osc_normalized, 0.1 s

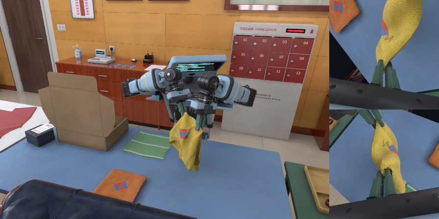R 554 75 1039, 39 41 -82, 71 -70 -1, 5. L 660 169 1034, 23 -7 -97, -70 68 -22, 7. Base. Camera 1581 301 1536, -87 -28 -41, -31 95 1

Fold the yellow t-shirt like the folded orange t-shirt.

[0.024, -0.018, 0.008, -0.030, -0.012, 0.078, 1.00, -0.010, 0.019, 0.005, -0.027, 0.002, 0.088, 0.86, 0.000, 0.000, 0.000]
